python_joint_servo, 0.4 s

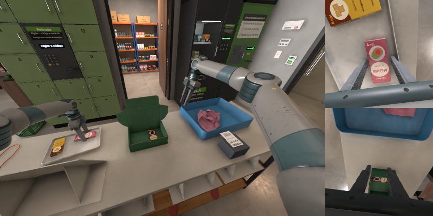R joints 100 31 -100 51 116 -91 -76, 763 -277 224, -8 28 -96, -99 -12 4, 46. L joints 91 35 -118 48 110 -70 109, 765 437 18, 0 0 -100, 99 16 0, 70. Torso joints 696. Base. Camera 145 -15 620, 82 -14 -56, -17 -99 0
right.servo_j([1.753, 0.542, -1.738, 0.896, 2.029, -1.583, -1.329])
right.gripper.move(0.046)
left.servo_j([1.590, 0.608, -2.064, 0.843, 1.916, -1.224, 1.898])
left.gripper.move(0.070)
torso.move(0.696)
base.move(0.000, 0.000, 0.000)

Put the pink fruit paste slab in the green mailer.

left.servo_j([1.590, 0.606, -2.063, 0.839, 1.917, -1.227, 1.896])
left.gripper.move(0.048)
